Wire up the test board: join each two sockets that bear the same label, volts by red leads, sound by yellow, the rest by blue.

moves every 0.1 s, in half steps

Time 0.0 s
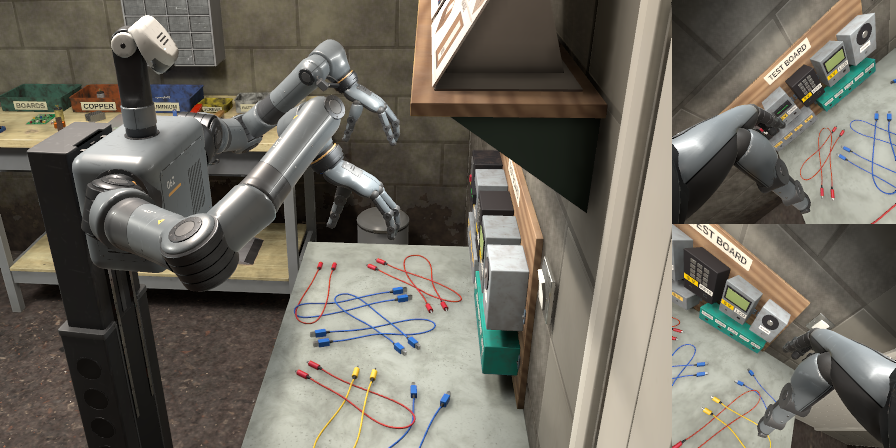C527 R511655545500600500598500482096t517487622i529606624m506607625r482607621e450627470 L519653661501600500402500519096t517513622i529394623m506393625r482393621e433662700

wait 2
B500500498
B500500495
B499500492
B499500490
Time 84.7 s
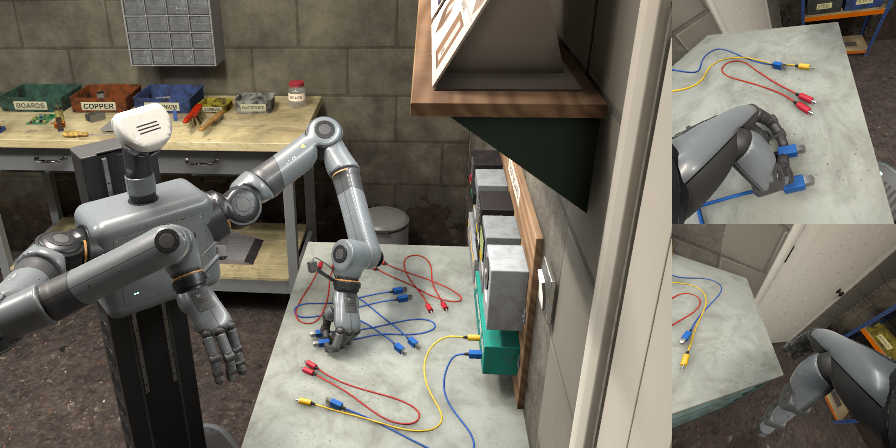C527 R444706512500600500559500419096t517487622i529606623m506607625r482607621e348678498 L491755586457590506462476589001t517467606i525442608m506456566r487458558e489659677

hold
hold
L504472502m500499499r500499499
L510440505500502500500
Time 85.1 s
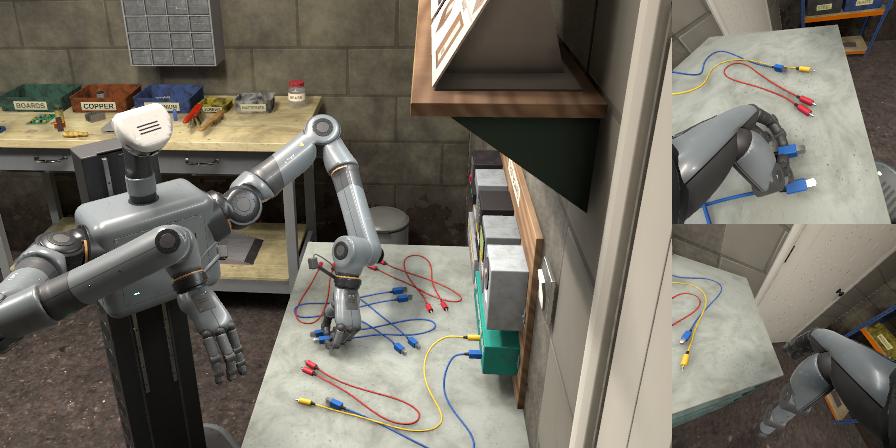C527 R444706512500600500559500419096t517487622i529606623m506607625r482607621e348678498 L491750586457590506462476589001t517467606i525442609m506456564r486457557e488657678

L525412510502504496500
L543398515505506492500t501491497i499510495
L561396518507514488500t502489496i499512493
L567400523509524487500t502487495i499514492
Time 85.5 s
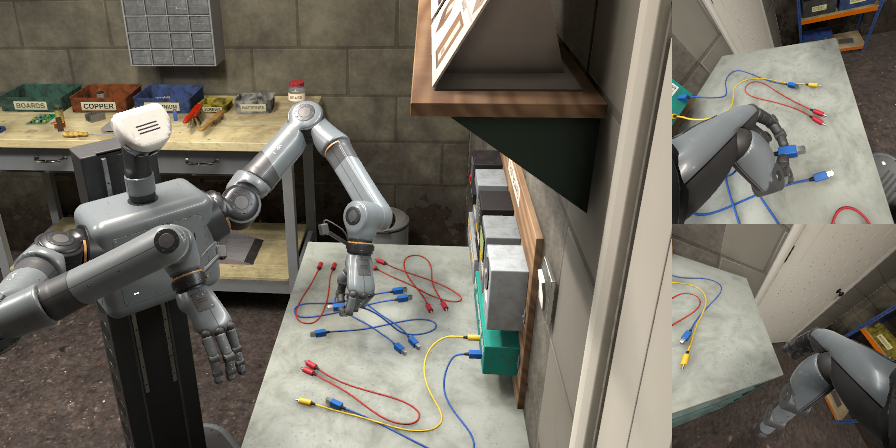C527 R444706512500600500559500419096t517487622i529606623m506607625r482607621e348678498 L502729590464592513468475591001t517467607i525443609m506455564r486457556e480649681

L559396522511534485500t503485493i499515490e498502504
L543390521511544483500t503483492i498517488e504506502
L518384525510552477500t504481491i499519487e496500504
L498382530510558473500e485494509
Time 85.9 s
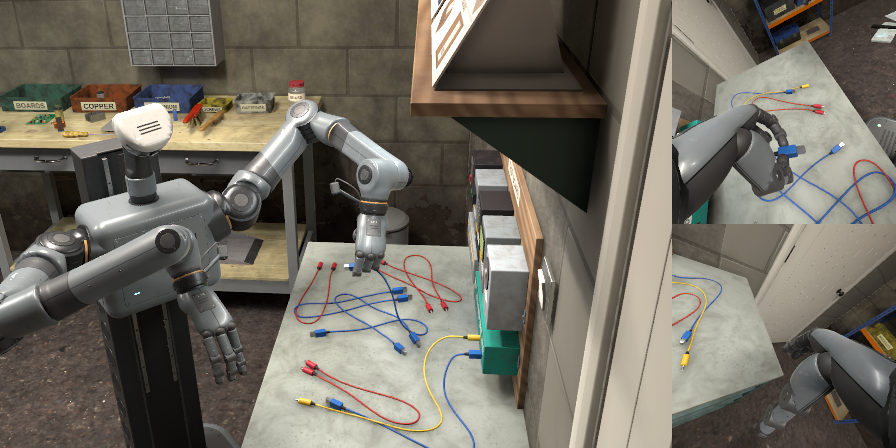C527 R444706512500600500559500419096t517487622i529606623m506607625r482607621e348678498 L510705596486595528496471596001t517466607i525442610m506455564r486457556e478649682

L487380539508558469500e473490514
L485386547506554466500i499519486e464490519
L490388551506552466500e468500524
L498390556506550466500e482514521
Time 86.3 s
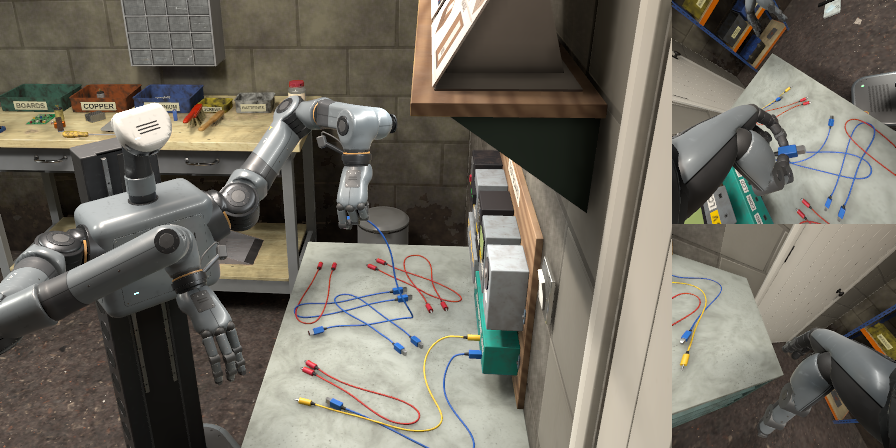C527 R444706512500600500559500419096t517487622i529606623m506607625r482607621e348677498 L508679606523592531526464590001t517466607i525442610m506455564r486457556e471647686

L512394555505548464500e491516517
L526396552505546464500
L537396543505546462500
L544396533505544462500
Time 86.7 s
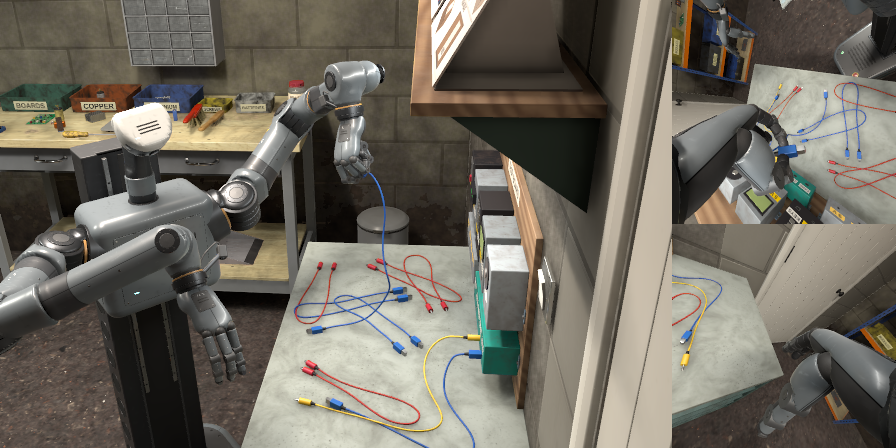C527 R444706512500600500559500419096t517487622i529606623m506607625r482607621e348677498 L515656617556581519543453577001t517466607i525442610m506455564r486457556e470650689

L547396521503542462500e521496484
L545402515503540464500e524494480
L539412509502534466500
L534420506500530470500
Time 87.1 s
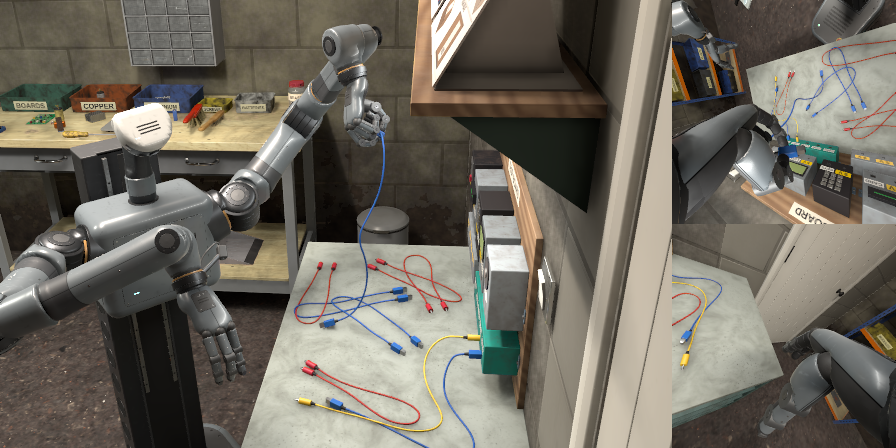C527 R444706512500600500559500419096t517487622i529606623m506607625r482607621e348678498 L525634619577563500549440563001t517466607i525442610m506455564r486457556e475649685

L528428504500526472500
L524434500500524474500
L520438497498522476500
L518438497498522478500
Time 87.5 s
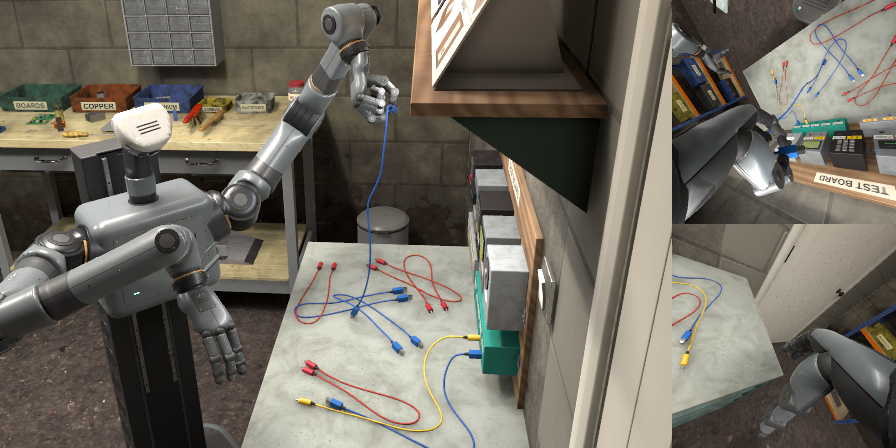C527 R444706512500600500559500419096t517487622i529606623m506607625r482607621e348678498 L530621619586550486548432555001t517466607i525442610m506455564r486457556e476646681

L520434499498522476500
L520430497500522476500
L520418495500526474500
L522410496500528472500
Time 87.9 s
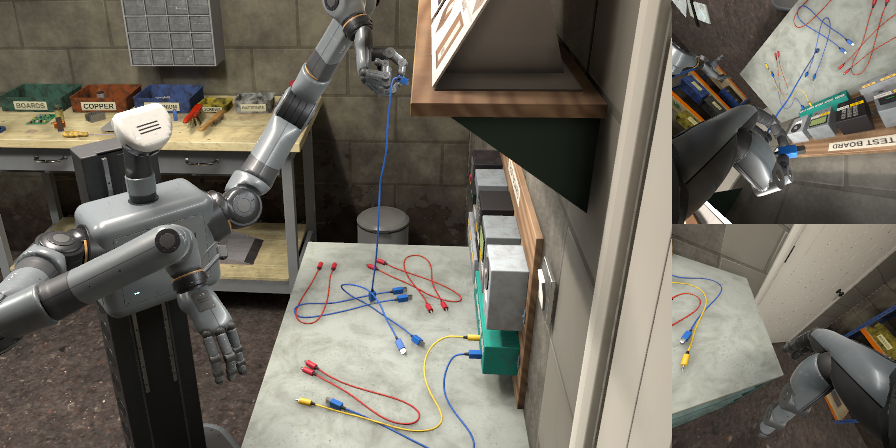C527 R444706512500600500559500419096t517487622i529606623m506607625r482607621e348678498 L535602617589532468544423546001t517466607i525442610m506455564r486457556e472638676

L518418495500524476500
L514434495501518482500
L508462497501510488500
hold
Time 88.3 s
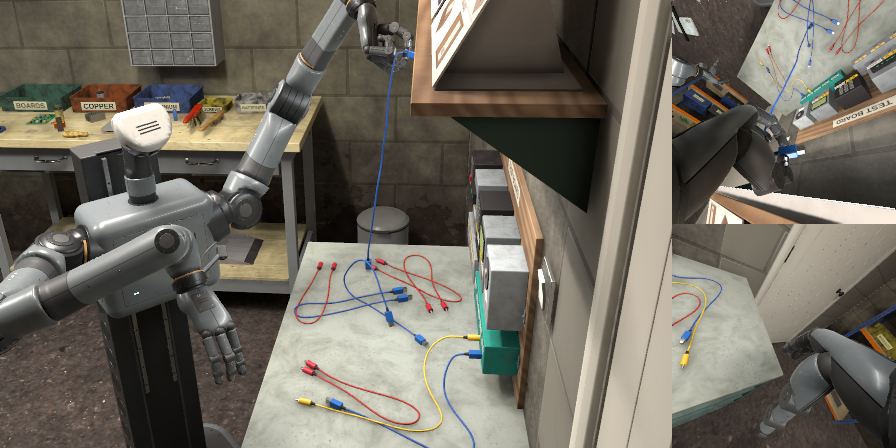C527 R444706512500600500559500419096t517487622i529606623m506607625r482607621e348678498 L537590616588522458540418540001t517466607i525442610m506455564r486457556e470631667

hold
hold
Lt504482491i499519485
hold
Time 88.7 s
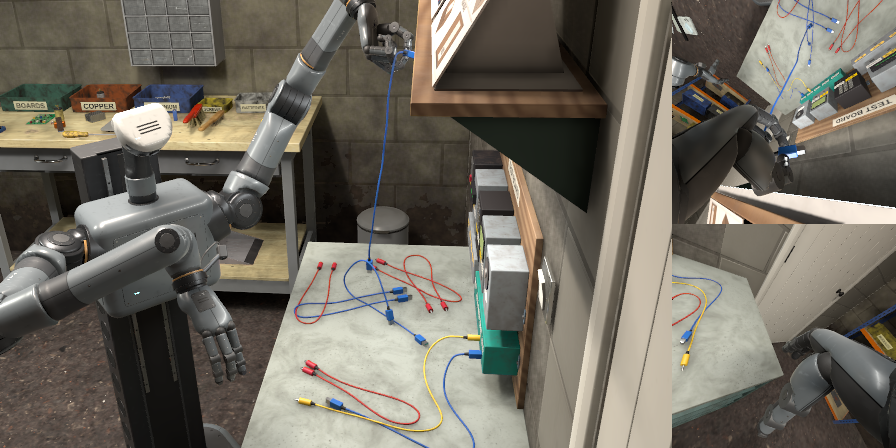C527 R444706512500600500559500419096t517487622i529606623m506607625r482607621e348678498 L537590616588522458540418541001t517466607i525442610m506455564r486457556e469631667

hold
hold
hold
hold
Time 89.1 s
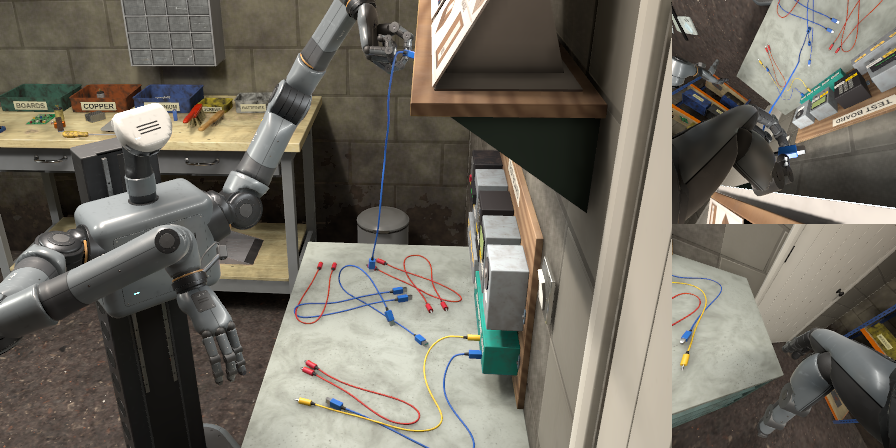C527 R444706512500600500559500419096t517487622i529606623m506607625r482607621e348678498 L537590616588522458540418541001t517466607i525442610m506455564r486457556e470631667

hold
hold
hold
hold
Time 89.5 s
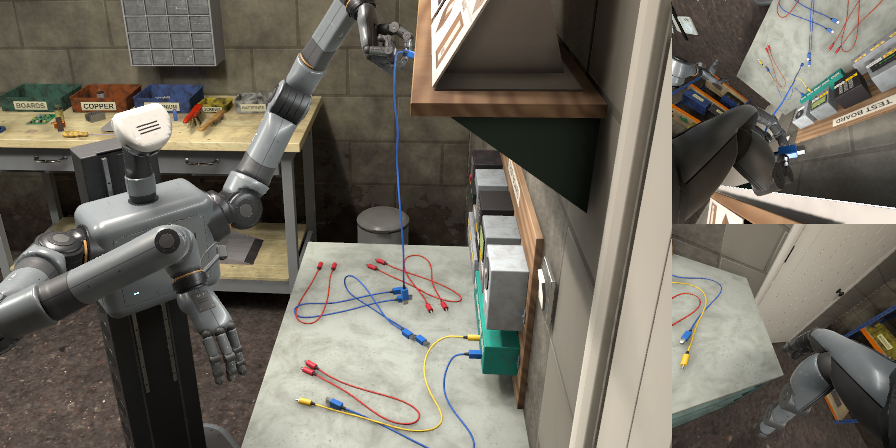C527 R444706512500600500559500419096t517487622i529606623m506607625r482607621e348678498 L537590616588522458540418541001t517466607i525442610m506455564r486457556e470631667

hold
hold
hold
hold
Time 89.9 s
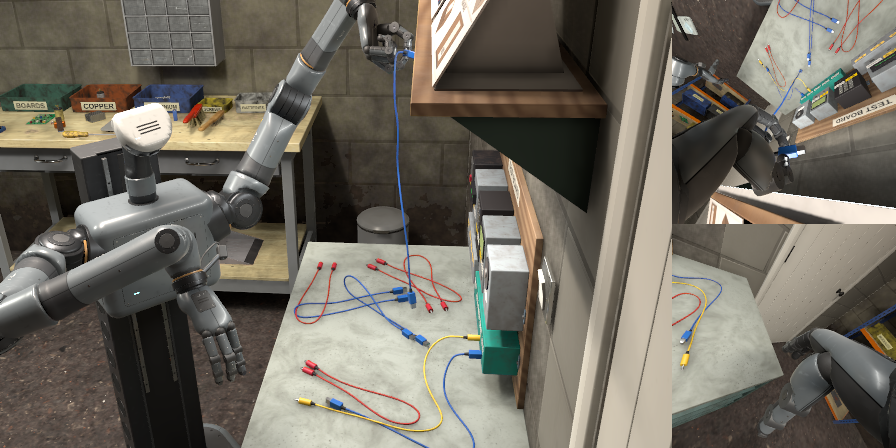C527 R444706512500600500559500419096t517487622i529606623m506607625r482607621e348678498 L537590616588522458540418541001t517466607i525442610m506455564r486457556e470631667

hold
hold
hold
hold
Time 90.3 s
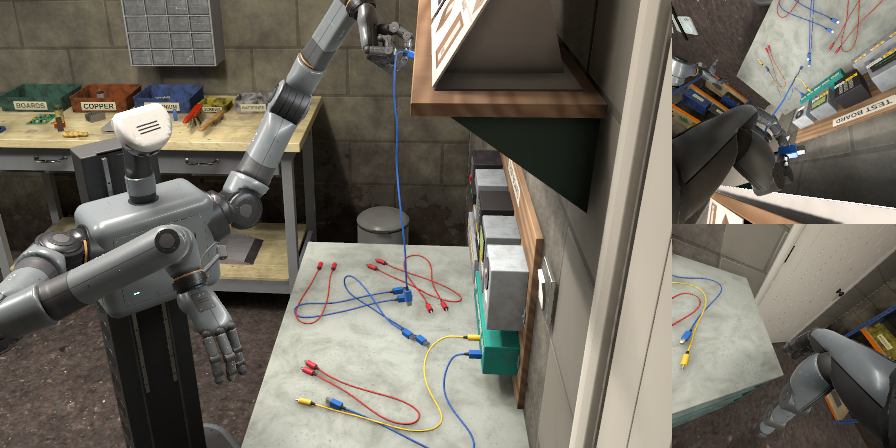C527 R444706512500600500559500419096t517487622i529606623m506607625r482607621e348678498 L537590616588522458540418541001t517466607i525442610m506455564r486457556e470631667

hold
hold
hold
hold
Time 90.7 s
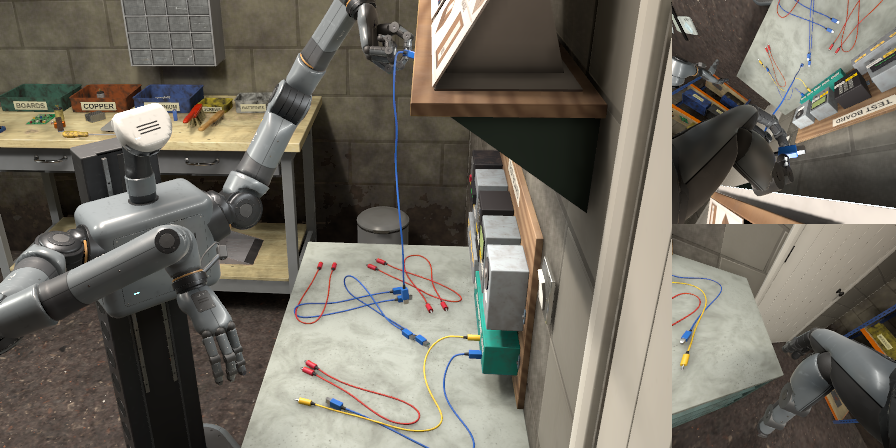C527 R444706512500600500559500419096t517487622i529606623m506607625r482607621e348678498 L537590616588522458540418541001t517466607i525442610m506455564r486457556e470631667

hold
Li499520484
hold
hold
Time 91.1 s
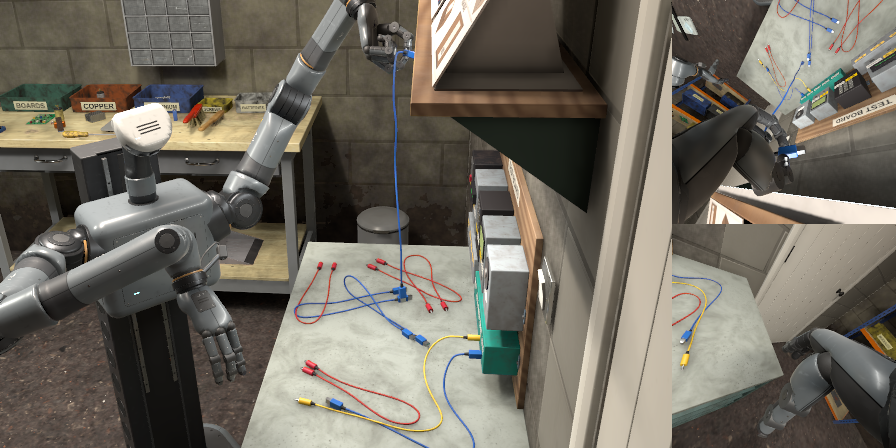C527 R444706512500600500559500419096t517487622i529606623m506607625r482607621e348678498 L537590616588522458540418541001t517466607i525443610m506455564r486457556e470631667

hold
hold
hold
hold
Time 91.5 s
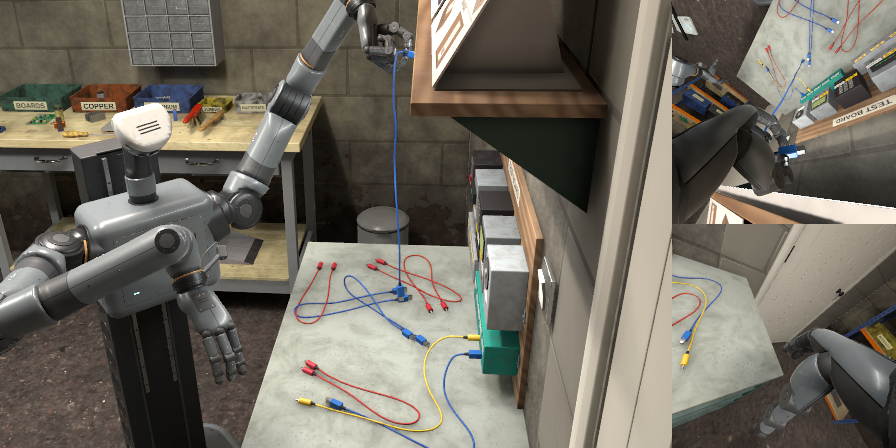C527 R444706512500600500559500419096t517487622i529606623m506607625r482607621e348678498 L537590616588522458540418541001t517466607i525443610m506455564r486457556e470631667

L480504478500502502500
L459512453498506502500
L443520426500516498500
L436528409502528496500
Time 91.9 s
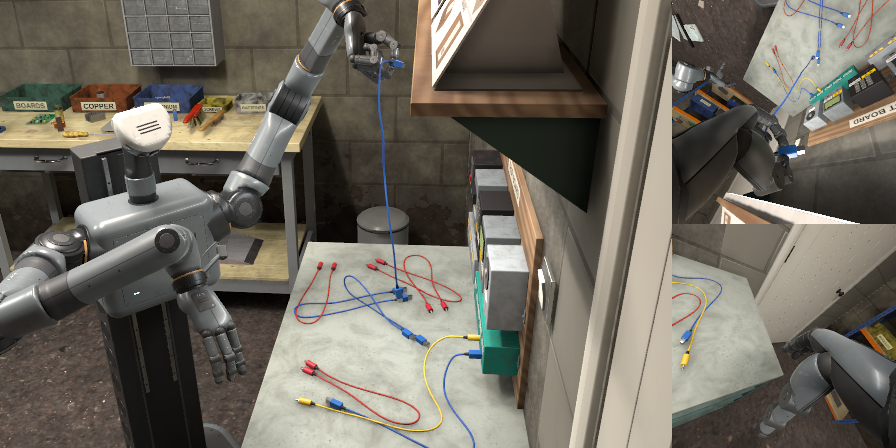C527 R444706512500600500559500419096t517487622i529606623m506607625r482607621e348678498 L528594604584522451543418537001t517466607i525443610m506455564r486457556e469632670

L444538410505536492500e523522512
L459546423505538490500
L478548446505532490500
L488546467503524492500
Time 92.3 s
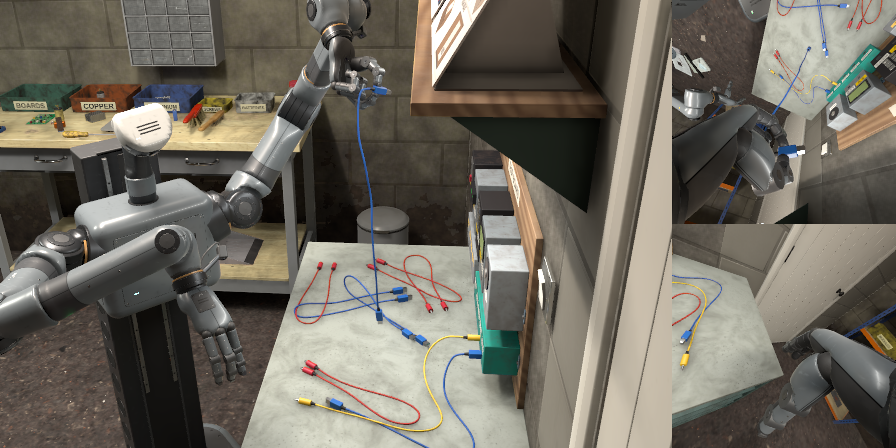C527 R444706512500600500559500419096t517487622i529606623m506607625r482607621e348678498 L520603589572518433544413523001t517466607i525443610m506455564r486457556e475637672

L493540479502518494500
L495536486502514496500
L499536486502510498500t504484493i499519485
L501536482502510498500t503489496i499515488m500499499r500500499
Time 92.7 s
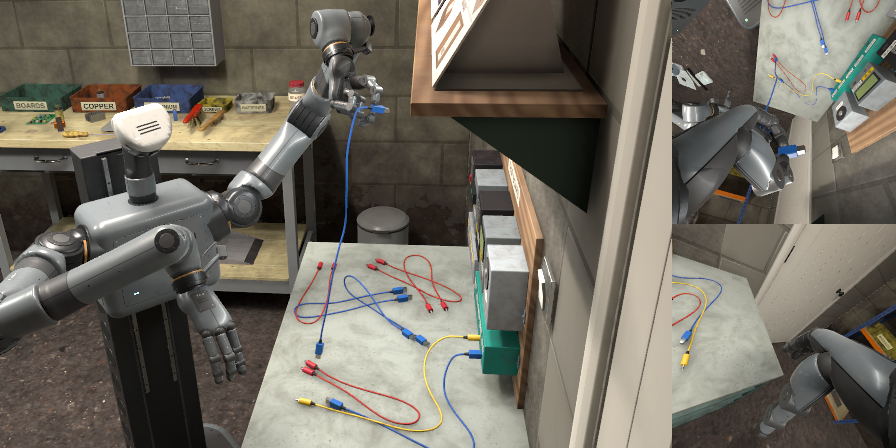C527 R444706512500600500559500419096t517487622i529606623m506607625r482607621e348678498 L519612585565517426543412518001t517466607i525443609m506455564r486457556e480644675

L504544476502512498500t502493498i499511491m500499498
L504554468500514498500t502493498i499511492m500500499
L509572453502516498500
L517586435502518498500r500500501
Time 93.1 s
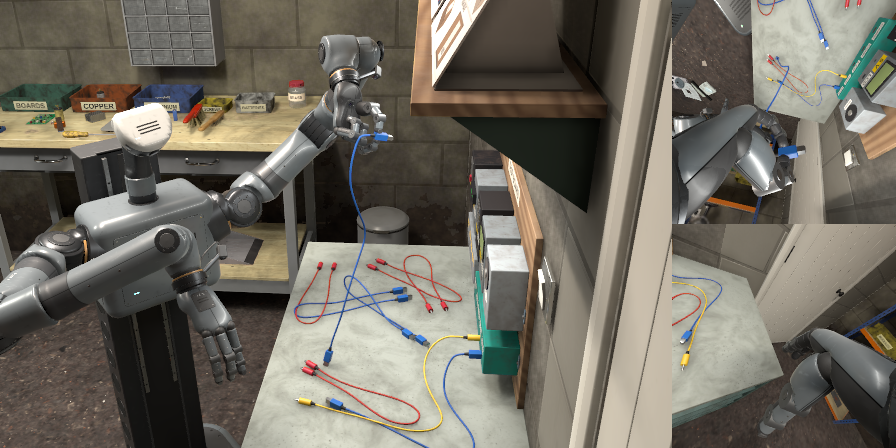C527 R444706512500600500559500419096t517487622i529606623m506607625r482607621e348678498 L520625576557517420543411512001t517467608i525443609m506455562r486457555e487652674

L522586417502518496500
L527580406500518496500t502491497i499511492m500500501
L533578406500518496500t503489496i499513491
L540582415500520496500t503487495i499514489
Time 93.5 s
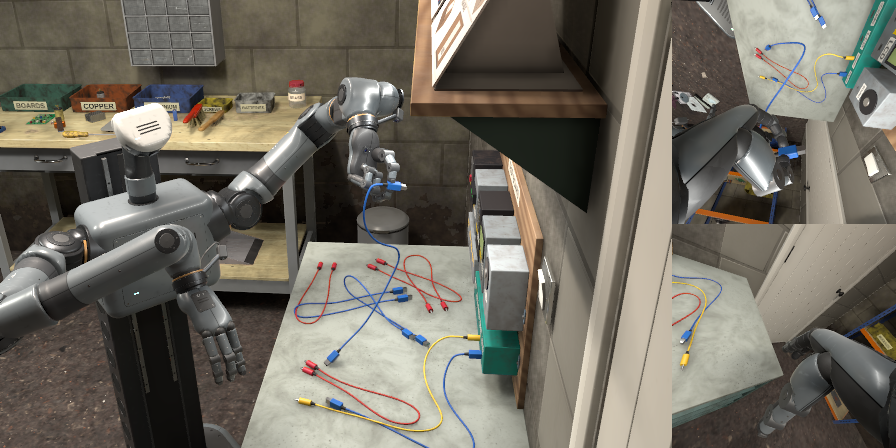C527 R444706512500600500559500419096t517487622i529606623m506607625r482607621e348678498 L526643555546517413542409505001t517467608i525443609m506455563r486457556e486648671

L551592432500520496500t503485494i499516488
L560602452498520494500t504483492i499518486
L556612474498520494500t504481491i499519485
L546616495498518494500
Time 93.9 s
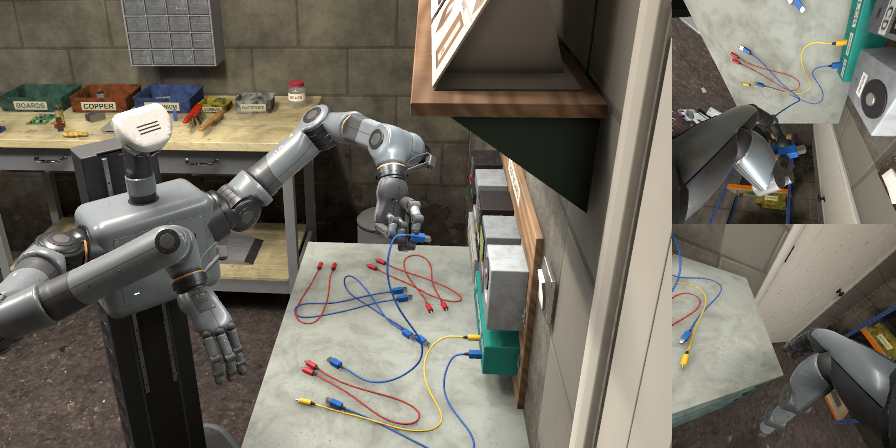C527 R444706512500600500559500419096t517487622i529606623m506607625r482607621e348678498 L537666545533515407539408499001t517467608i525443609m506455563r486457556e489647665

L527620516497516492500
L510622533497514492500
L507618547497506492500
L508614557495496492500e513638565
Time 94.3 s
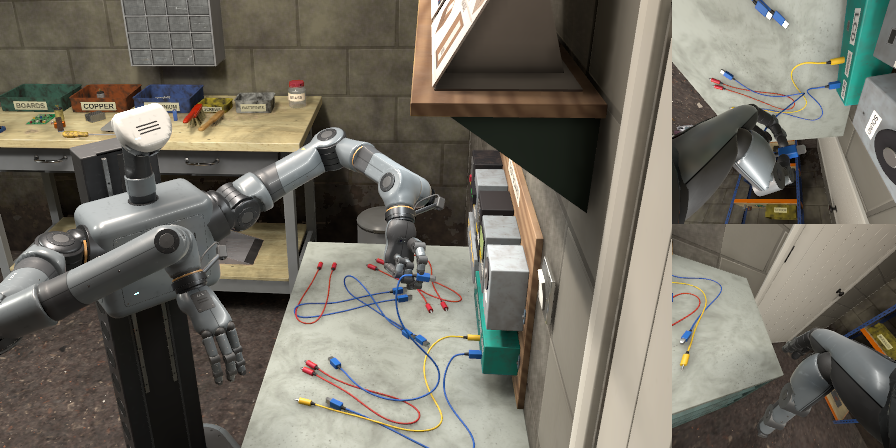C527 R444706512500600500559500419096t517487622i529606623m506607625r482607621e348678498 L540692553527511404533406499001t517467608i525443609m506455563r486457556e495665674

L507612565495490492500e491634568
L511608573497488492500e471610562
L515606571497490492500e462588553
L525604568497490492500t503483492i499518486
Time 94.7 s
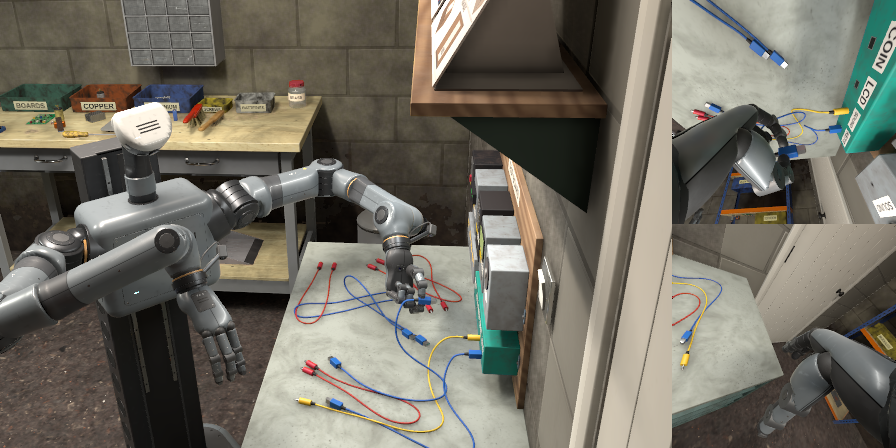C527 R444705512500600500559500419096t517487622i529606623m506607625r482607621e348677498 L544716568535505407527404505001t517467608i525443609m506455563r486457556e490690687

L550594558497492492500t503488495i499514490m500500499r500500499
L573584547498494494500t502492497i499510492
L574562525500496496500i499511492
L564540507
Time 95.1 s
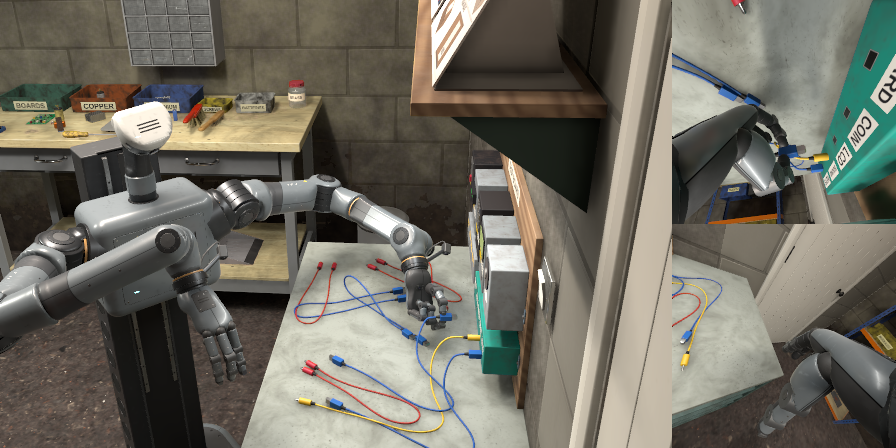C527 R444706512500600500559500419096t517487622i529606623m506607625r482607621e348677498 L558732576539502408522403507001t517467608i525443609m506455563r486457555e487703689

L542518499t502489496i499513491m500500501r500500501
L520506499t503487495i499514490
L506502500t502488495
Lt502493498i499510493m500500499
hold
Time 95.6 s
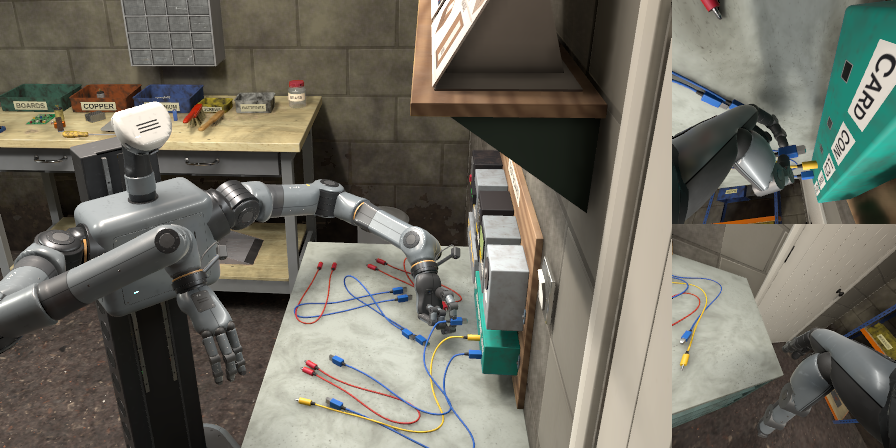C527 R444706512500600500559500419096t517487622i529606623m506607625r482607621e348677498 L563734576539502408522403507001t517467608i525443609m506455563r486457556e489705685

hold
L508498499500502498500m500500501
L516498495502504496500
L521500493504504496500
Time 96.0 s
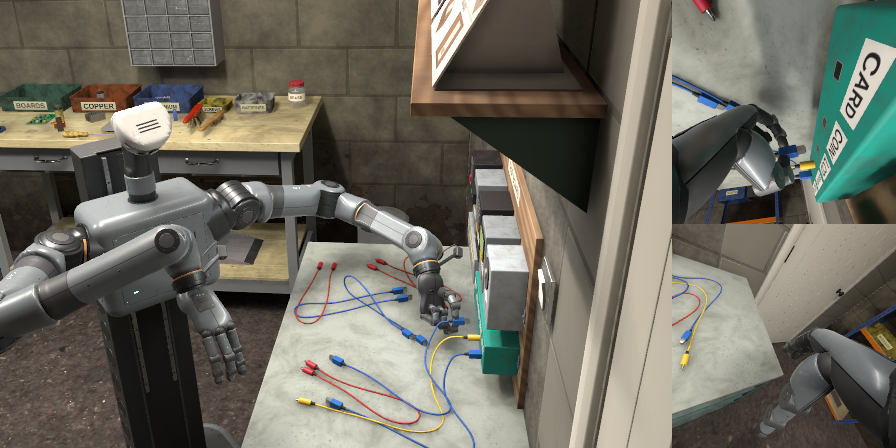C527 R444706512500600500559500419096t517487622i529606623m506607625r482607621e348677498 L564734575538502407521402506001t517467608i525443609m506455563r486457556e490705684

L520500495502502496500
L514500497
L510498499500500498500
L508500501
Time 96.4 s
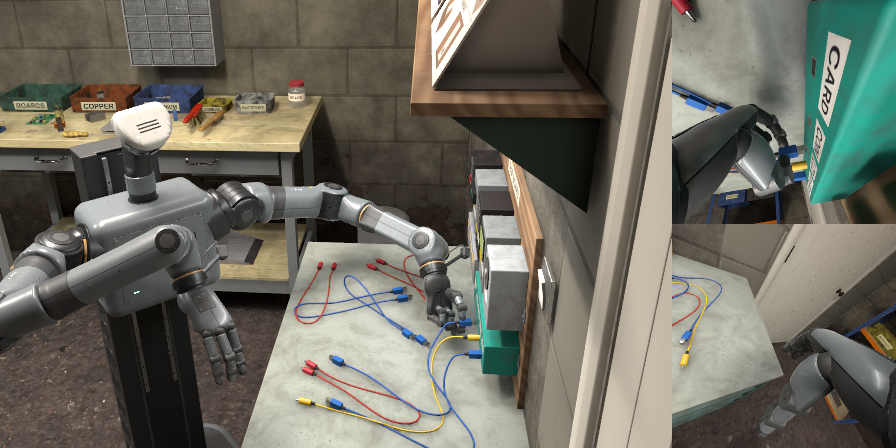C527 R444706512500600500559500419096t517487622i529606623m506607625r482607621e348677498 L568734574537503407519402505001t517467608i525443609m506455563r486457556e492706681

L506500498
L504500498
L504498500
L504498500t502491497i499511493
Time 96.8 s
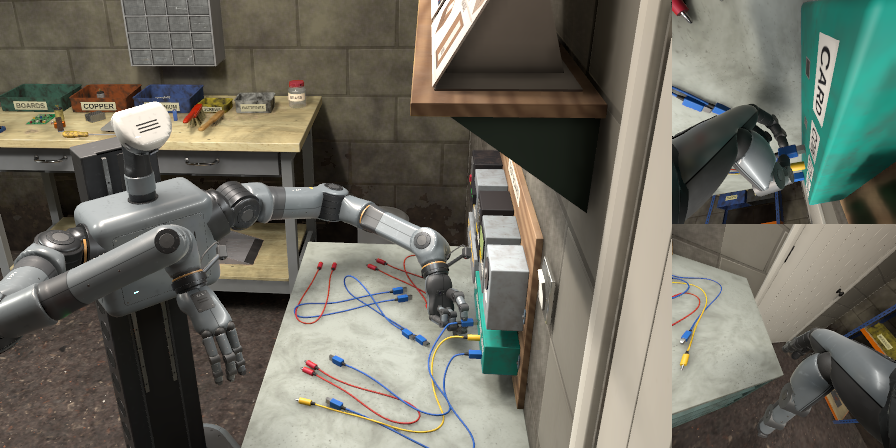C527 R444706512500600500559500419096t517487622i529606623m506607625r482607621e348677498 L569734574537503407519402505001t517467608i525443609m506455563r486457556e492706681

Lt502489495i499512491
Lt502487495i499514490
Lt503485493i499516488
Lt504483492i499517487
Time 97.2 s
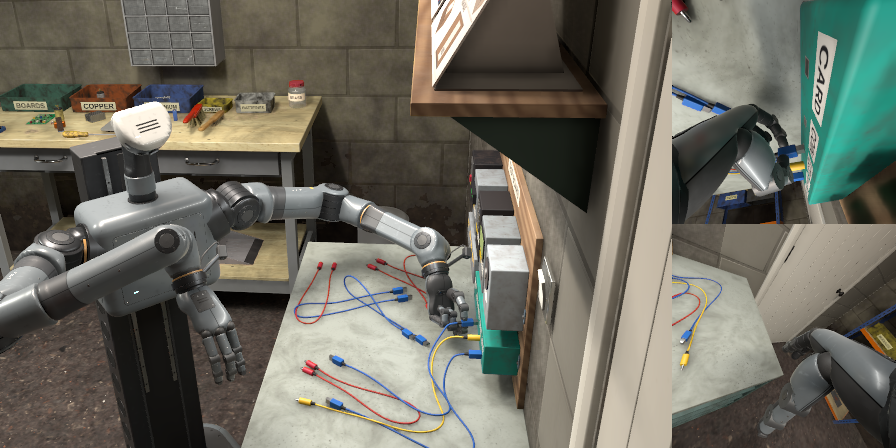C527 R444706512500600500559500419096t517487622i529606623m506607625r482607621e348677498 L569734574537503407519402505001t517467608i525443609m506455563r486457556e492706681

Lt504481491i498519485
L504500500
L508500501
hold
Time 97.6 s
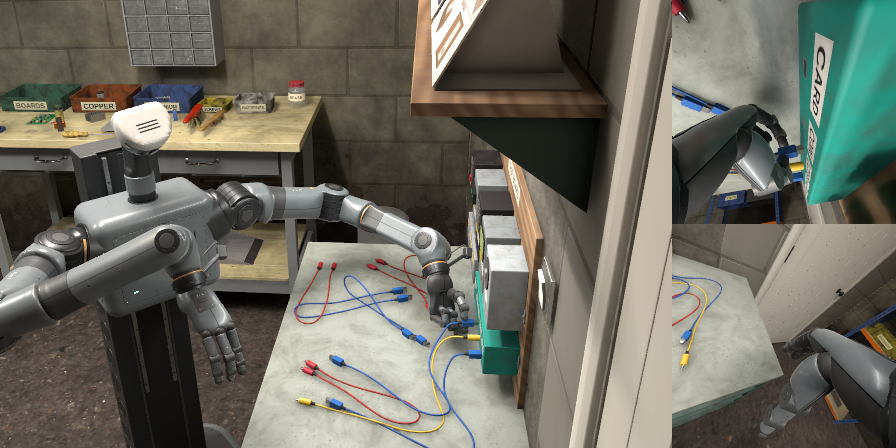C527 R444706512500600500559500419096t517487622i529606623m506607625r482607621e348677498 L569734574537503407519402505001t516466608i525443609m506455563r486457556e492706680

hold
L508498505500496500500
L512498507500492500500
L514498505500490500500
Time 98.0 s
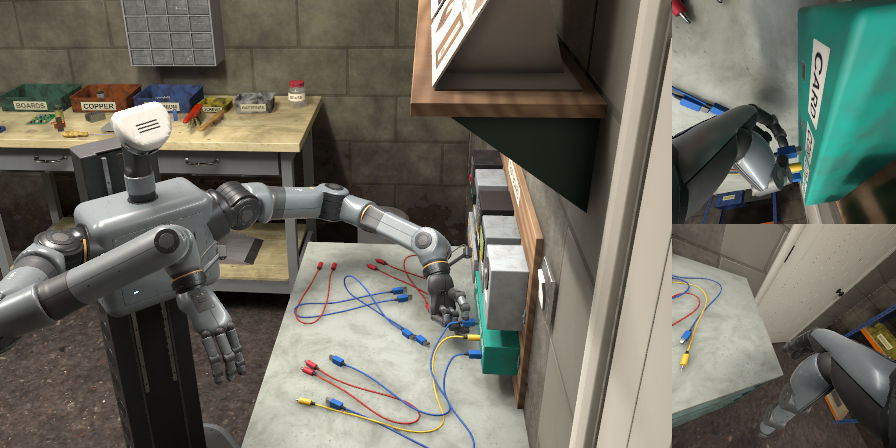C527 R444706512500600500559500419096t517487622i529606623m506607625r482607621e348677498 L570734575539503408519402505001t516466607i525443609m506455563r486457556e492706681

L514498501500490498500
L514498501
L516498499t506480489i499519487
L518496499
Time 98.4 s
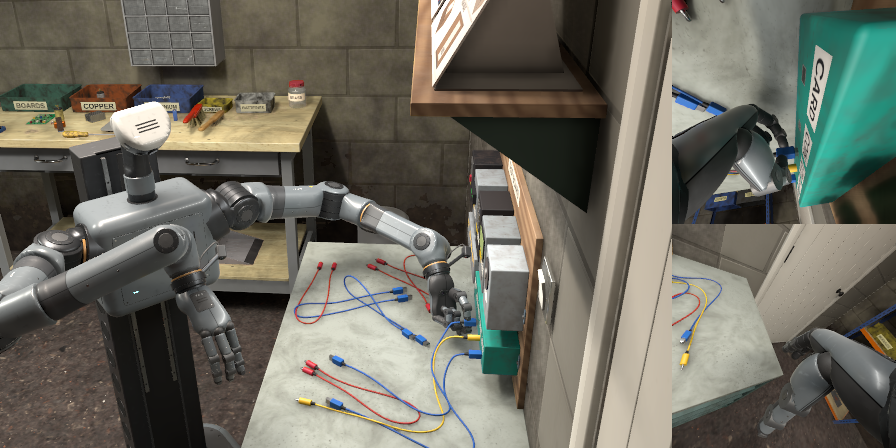C527 R443706512500600500559500419096t517487622i529606623m506607625r482607621e348677498 L572734575543503410518402505000t514466607i525443609m506455563r486457556e493705680

L520496499
hold
L514498499
hold
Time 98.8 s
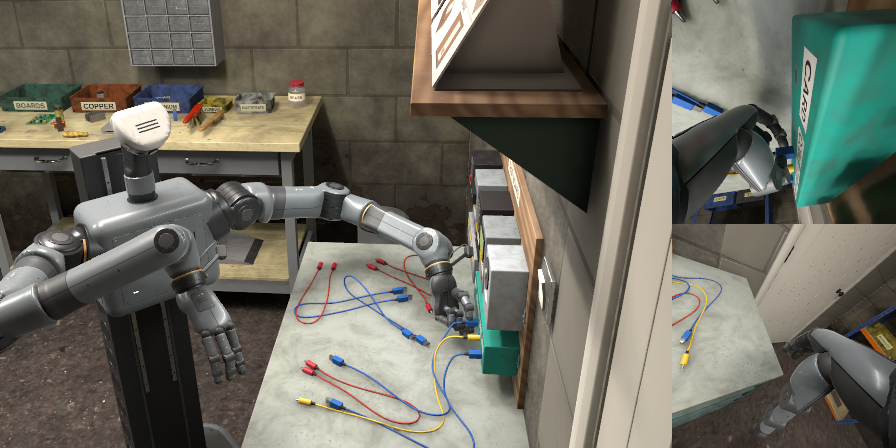C527 R443706512500600500559500419096t517487622i529606623m506607625r482607621e348677498 L573734575543503410518402506000t514465607i525442609m506455563r486457556e493705680

hold
L508498501500500500500t506483491i498517488m500500501r500500501
L506498500t505493497i500507494m500501505r500502504
L502498500t504504501i501495499m500500506r500501505
L500498500t503509502i501491500m500501508r500502507
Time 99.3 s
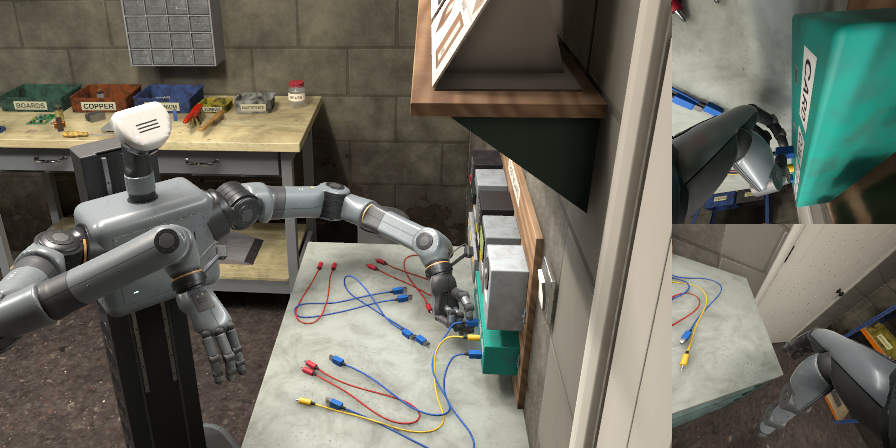C527 R444706512500600500559500419096t517487622i529606623m506607625r482607621e348677498 L573733575543503410519402506000t515465606i525441608m506456568r487459560e493705680

Lt503511503i501491501m500501507r500501508
Lt501507500r500501507
L498500500t500502499i500499500m500500502r500500505
Lt500499499r500500503
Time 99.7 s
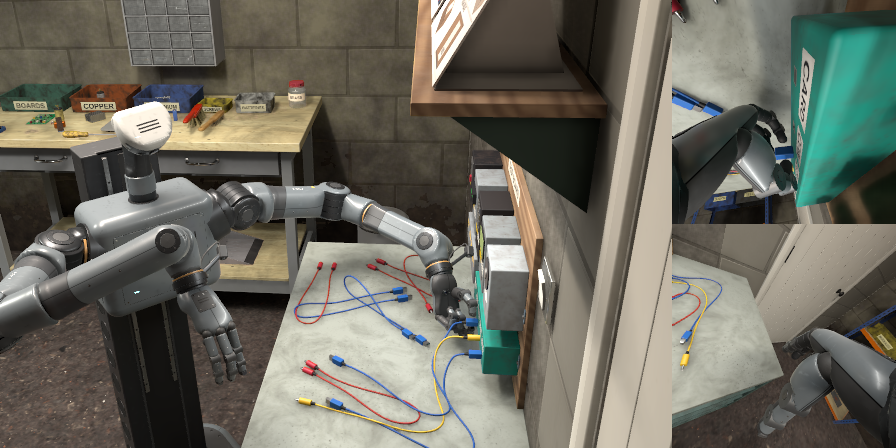C527 R444706512500600500559500419096t517487622i529606623m506607625r482607621e348677498 L573733575543503410518402506014t518475608i526433609m506457574r487460568e493705680

hold
hold
L481486519i500501500r500500498
L457474541502500500500t500497499i500504498m500500499r500500497
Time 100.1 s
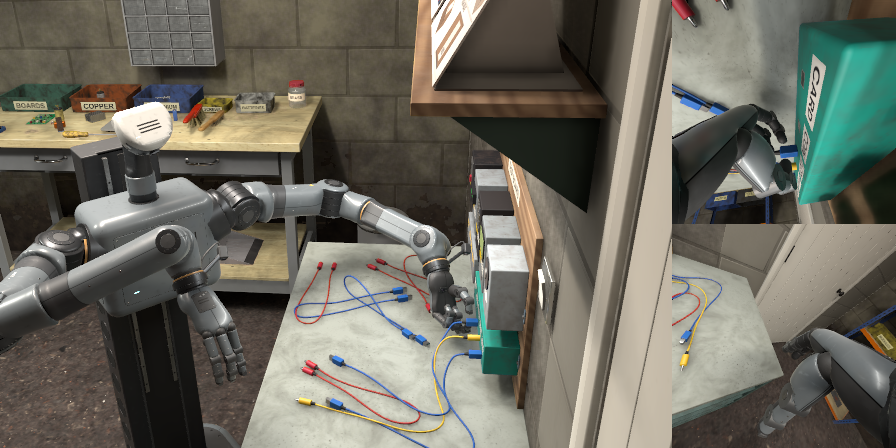C527 R444706512500600500559500419096t517487622i529606623m506607625r482607621e348677498 L570732577543503410519402505012t517474608i526434609m506457575r487460569e492704682

L430472559508504501500t500498500i500502500m500499500
L411476566516510501500t500498499i500502499
L410480550538522499500t501494498i500505498m500500498r500500497
L420486524556532498500t500501500i500501500m500500501r500500499e499428508
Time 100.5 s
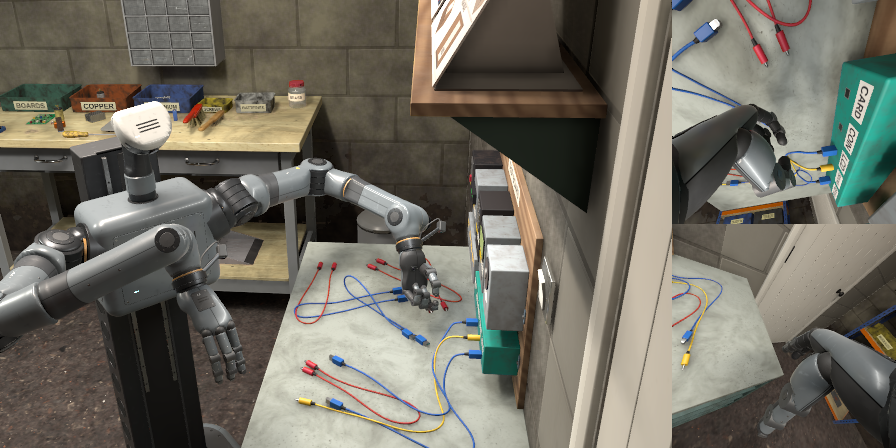C527 R444706513500600500559500420096t517487622i529606623m506607625r482607621e348677498 L554728589536517408518402489007t518471606i525437608m506456574r487460566e482693695

L442496504565538493500t500498500i500503500m500501499r500500499
L466508500567542489500t499502502i500497502m500500501r500500502
L488512499563542483500
L502512498560544476500m500500501r500500501
